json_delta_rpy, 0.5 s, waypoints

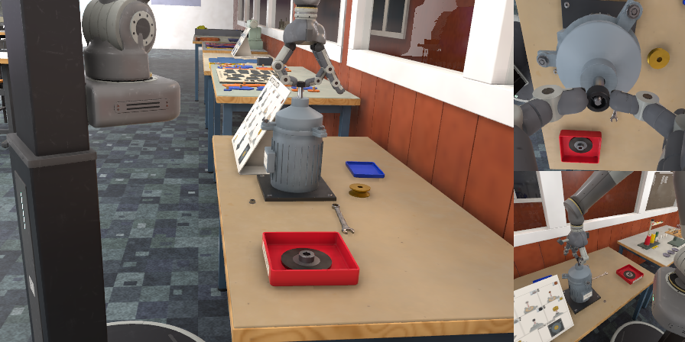R 565 6 302, 0 0 -100, 88 -48 0, 19, tips 0 -23 157, 30 107 171, 0 19 159, -30 102 174. Base. Camera -317 -1035 488, 55 77 -31, 82 -57 4

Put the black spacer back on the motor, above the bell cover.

{"arm": {"position": {"x": 0.1, "y": 0.4, "z": -22.4}, "grip": 0.03, "thumb": {"thumb_x": 0.0, "thumb_y": 6.1, "thumb_z": -2.6}, "index": {"index_x": 0.0, "index_y": 0.4, "index_z": -0.3}, "middle": {"middle_x": 0.0, "middle_y": -10.3, "middle_z": -4.6}, "ring": {"ring_x": 0.0, "ring_y": 5.7, "ring_z": -4.0}}}
